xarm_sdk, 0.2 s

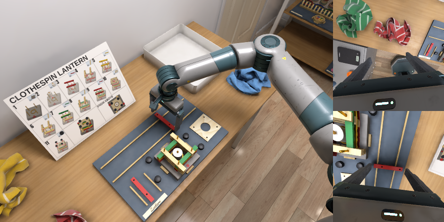R 623 -398 53, 3 -1 -100, 93 -36 3, 125. L 678 244 304, 0 0 -100, 0 -100 0, 128. Base. Camera 444 99 898, 18 -52 -83, -93 -37 3
right.set_servo_cartesian([622.6, -397.9, 53.4, 178.4, 0.1, 69.1])
right.set_gripper_position(830)
left.set_servo_cartesian([677.6, 244.0, 303.9, -179.9, 0.1, 0.1])
left.set_gripper_position(850)
base.move(0.0, 0.0, 0.0)

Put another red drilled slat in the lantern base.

right.set_servo_cartesian([622.7, -398.2, 45.3, 178.4, 0.0, 69.1])
left.set_servo_cartesian([677.6, 243.8, 303.9, -180.0, 0.1, 0.1])
base.move(0.1, 0.0, 0.0)
